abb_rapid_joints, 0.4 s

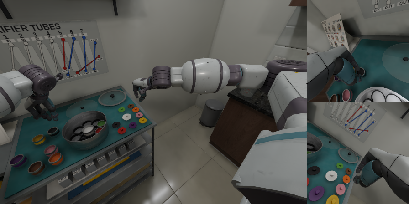R joints 99 78 -80 125 39 -55 63, 693 -359 1000, 24 0 -97, 97 -2 24, 3, tips 21 41 153, 24 75 155, 8 54 93. L joints 117 24 -97 83 63 -93 109, 856 72 980, -7 -9 -99, -65 -75 11, 4, tips 21 -40 153, 24 -76 155, 9 -54 93. Torso joints 452. Base. Camera 196 -55 1421, 60 -50 -62, -64 -77 0
T_ROB_R: MoveAbsJ [98.8,78.1,-80.2,124.6,39.3,-55.5,63.2], vmax, fine, tool0;
T_ROB_R: g_MoveTo 3.2;
T_ROB_R: Set_thumb [21.2,40.9,153.4];
T_ROB_R: Set_index [24.1,75.1,155.5];
T_ROB_R: Set_middle [8.4,54.1,92.8];
T_ROB_L: MoveAbsJ [117.3,24.1,-97.2,82.8,62.9,-93.0,108.8], vmax, fine, tool0;
T_ROB_L: g_MoveTo 4.0;
T_ROB_L: Set_thumb [21.0,-40.5,153.0];
T_ROB_L: Set_index [23.8,-75.9,154.6];
T_ROB_L: Set_middle [8.9,-53.9,93.1];
Set_torso [452.2];
Set_base [0.0,0.0,0.0];

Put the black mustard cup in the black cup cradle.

T_ROB_R: MoveAbsJ [98.8,78.2,-80.2,124.6,39.3,-55.5,63.2], vmax, fine, tool0;
T_ROB_R: g_MoveTo 3.1;
T_ROB_R: Set_thumb [21.5,41.1,153.4];
T_ROB_R: Set_index [24.1,75.9,155.5];
T_ROB_R: Set_middle [8.4,53.8,92.2];
T_ROB_L: MoveAbsJ [114.9,26.0,-98.3,79.1,60.4,-88.5,105.1], vmax, fine, tool0;
T_ROB_L: g_MoveTo 3.8;
T_ROB_L: Set_thumb [21.0,-40.6,153.3];
T_ROB_L: Set_index [23.7,-76.1,154.6];
T_ROB_L: Set_middle [8.9,-53.9,93.2];
Set_base [0.0,0.1,0.0];
